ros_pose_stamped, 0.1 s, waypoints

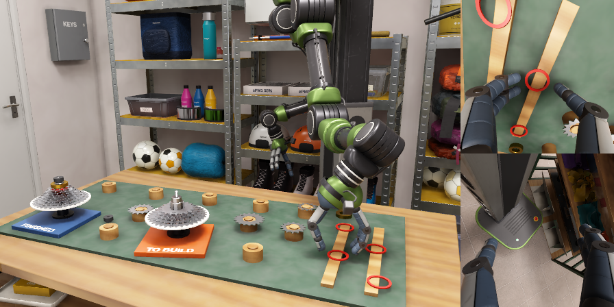R 91 -142 844, -4 56 -82, 63 66 42, 126, tips 0 -75 146, 12 74 147, -12 74 147. L 150 753 943, -1 0 -100, 98 -20 -1, 53, tips 0 35 145, 12 -34 147, -12 -34 147. Base. Camera 427 1541 1352, -6 -97 -24, -100 7 -2
right_pose: {position: {x: 0.0909, y: -0.1422, z: 0.8439}, orientation: {x: -0.314, y: -0.902, z: -0.272, w: 0.117}}
right_gripper: {position: 0.1261}
right_thumb: {thumb_x: 0.0000, thumb_y: -0.0749, thumb_z: 0.1456}
right_index: {index_x: 0.0115, index_y: 0.0737, index_z: 0.1467}
right_middle: {middle_x: -0.0115, middle_y: 0.0737, middle_z: 0.1467}
left_pose: {position: {x: 0.1496, y: 0.7535, z: 0.9429}, orientation: {x: -0.776, y: -0.631, z: 0.003, w: 0.004}}
left_gripper: {position: 0.0527}
left_thumb: {thumb_x: 0.0000, thumb_y: 0.0355, thumb_z: 0.1455}
left_index: {index_x: 0.0115, index_y: -0.0344, index_z: 0.1467}
left_middle: {middle_x: -0.0115, middle_y: -0.0342, middle_z: 0.1466}
base: {forward: 0.0000, left: 0.0000, turn_left: 0.000}

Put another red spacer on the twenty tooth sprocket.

right_pose: {position: {x: 0.0913, y: -0.1422, z: 0.8439}, orientation: {x: -0.314, y: -0.902, z: -0.273, w: 0.118}}
right_index: {index_x: 0.0115, index_y: 0.0736, index_z: 0.1468}
right_middle: {middle_x: -0.0115, middle_y: 0.0736, middle_z: 0.1468}
left_pose: {position: {x: 0.1496, y: 0.7535, z: 0.9380}, orientation: {x: -0.776, y: -0.630, z: 0.003, w: 0.006}}
left_gripper: {position: 0.0524}
left_thumb: {thumb_x: 0.0000, thumb_y: 0.0355, thumb_z: 0.1456}
left_index: {index_x: 0.0115, index_y: -0.0343, index_z: 0.1468}
left_middle: {middle_x: -0.0115, middle_y: -0.0342, middle_z: 0.1468}
base: {forward: -0.0001, left: 0.0001, turn_left: 0.000}
